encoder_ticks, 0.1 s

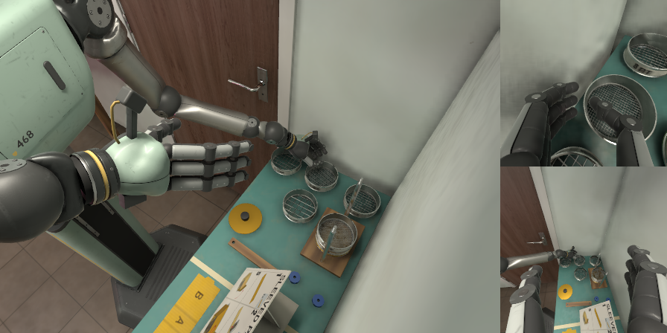R joints 73 49 -42 134 -62 -2 -171, 471 1 648, 35 82 -45, 93 -33 12, 126, tips 0 -75 145, 23 74 147, 0 74 147, -23 74 147. L joints 3 15 8 68 0 -27 101, 606 478 62, 69 28 -67, 28 -95 -11, 17, tips 0 18 145, 23 -16 146, 0 -17 147, -23 -16 146. Torso joints 925. Base. Camera 657 -240 988, -25 53 -81, 94 35 -6
2875,2604,1570,3572,1346,2030,99,126,0,-75,145,23,74,147,0,74,147,-23,74,147,2079,2218,2138,2826,2044,1745,3198,17,0,18,145,23,-16,146,0,-17,147,-23,-16,146,925,0,0,2048

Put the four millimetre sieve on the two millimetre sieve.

2875,2604,1570,3572,1346,2030,99,126,0,-75,145,23,74,147,0,74,147,-23,74,147,2095,2210,2135,2773,2058,1789,3192,15,0,16,145,23,-16,146,0,-15,147,-23,-15,146,925,0,0,2048
